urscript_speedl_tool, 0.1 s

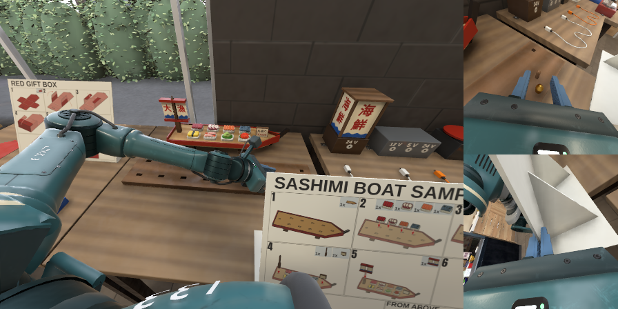R 446 312 81, -88 44 -18, 8 51 86, 3. L 135 387 363, 81 50 30, 34 0 -94, 40. Base. Head 20 40. Camera 1218, 0 64 77, 100 0 0

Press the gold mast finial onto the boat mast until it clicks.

speedl(in_tool([0.000, 0.000, 0.000, 0.00, 0.00, 0.00]), a=5) # right
rq_move(254) # right
speedl(in_tool([-0.026, 0.011, 0.016, 0.00, 0.00, 0.00]), a=5) # left
rq_move(161) # left
set_base([0.000, 0.000, 0.00])
set_head([0.00, 0.00])
